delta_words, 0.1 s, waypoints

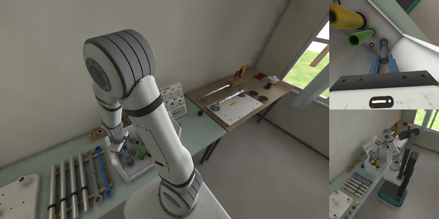R -226 642 319, 0 100 0, -23 0 -97, 21. Base. Head -32 45. Camera 848, 0 71 71, 100 0 0

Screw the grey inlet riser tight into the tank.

R left 2 cw 38 close 7 B500500500 E501500
